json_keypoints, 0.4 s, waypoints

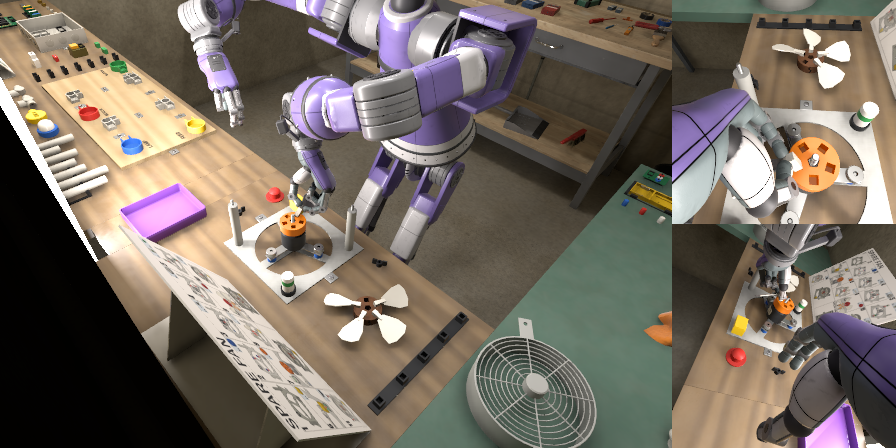R 362 -259 193, 0 0 -100, 28 96 0, 70, tips 15 4 125, 24 89 125, 6 89 125, -10 40 66. L 392 36 91, 51 -9 -86, 34 -89 30, 0, tips 18 -35 106, 19 -54 108, 7 -44 67, -10 -41 60. Base. Camera 841 566 727, -52 -49 -70, -72 70 4
{"right": {"points": [361.7, -259.2, 313.5, 349.3, -302.2, 193.5, 374.5, -216.3, 193.4], "thumb": [15.3, 4.2, 124.6], "index": [24.1, 88.6, 125.3], "middle": [6.3, 88.7, 125.3], "ring": [-10.2, 40.1, 65.8]}, "left": {"points": [330.7, 47.1, 193.6, 395.4, 27.5, 93.9, 388.6, 45.4, 88.0], "thumb": [17.9, -34.9, 106.0], "index": [19.3, -54.5, 108.2], "middle": [6.6, -43.5, 67.2], "ring": [-10.0, -41.2, 59.7]}, "base": [0.0, 0.0, 0.000]}

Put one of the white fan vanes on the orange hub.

{"right": {"points": [361.9, -259.1, 313.5, 349.3, -302.6, 193.5, 374.9, -215.8, 193.5], "index": [24.1, 88.7, 125.3], "middle": [6.3, 89.6, 125.4], "ring": [-10.2, 40.0, 65.2]}, "left": {"points": [337.9, 46.1, 199.3, 392.5, 29.0, 93.3, 385.3, 47.0, 88.6], "thumb": [17.5, -37.0, 105.0], "index": [18.8, -52.4, 106.7], "middle": [6.5, -43.5, 67.9], "ring": [-10.0, -41.3, 60.6]}, "base": [-0.5, -0.2, 0.000]}
